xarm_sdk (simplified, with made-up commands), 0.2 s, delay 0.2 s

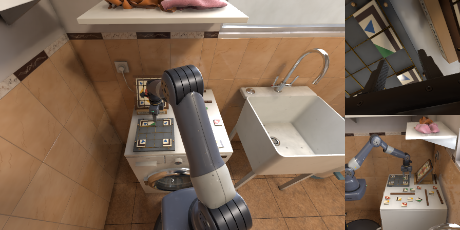R 592 179 64, 2 4 -100, 96 -29 1, 56. Base. Camera 19 146 711, 66 -7 -75, -11 -99 0
arm.set_servo_cartesian([591.8, 179.3, 63.5, 179.7, -2.2, 73.3])
arm.set_gripper_position(433)
base.move(0.0, 0.0, 0.0)

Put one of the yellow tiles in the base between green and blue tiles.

arm.set_servo_cartesian([643.0, 82.4, 80.5, 179.8, -8.4, 37.3])
